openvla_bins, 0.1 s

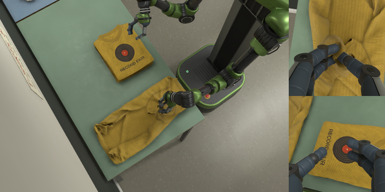R -60 -363 1854, -48 71 51, -74 -64 21, 34, tips 0 -26 145, 12 25 146, -12 25 146. L 101 77 1817, -37 51 77, -57 -78 25, 0, tips 0 6 146, 12 -5 147, -12 -6 148. Base. Camera 2715, -1 -29 -96

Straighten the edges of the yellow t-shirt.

128 128 128 128 128 128 69 128 128 128 128 128 128 128 128 128 124 125 135 130 132 127 1 128 128 128 128 128 128 128 128 128 128 128 128
